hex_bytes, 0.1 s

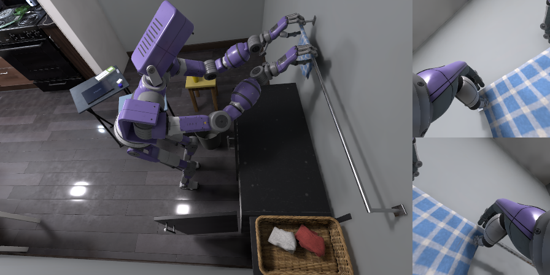R 362 586 726, 99 16 -4, 16 -99 -1, 29, tips 15 25 124, 21 69 125, 4 69 125, -13 69 121. L 371 587 938, 98 17 -4, -17 99 1, 30, tips 15 -25 124, 21 -70 125, 4 -69 125, -13 -68 122. Base. Camera 1750, -13 84 52, 99 15 0

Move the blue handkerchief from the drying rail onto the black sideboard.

800800800800800800C7F80080C8008007EC8008007EA8008007EA800800800800800800800C348007F4800800811800800814800800818800800800800
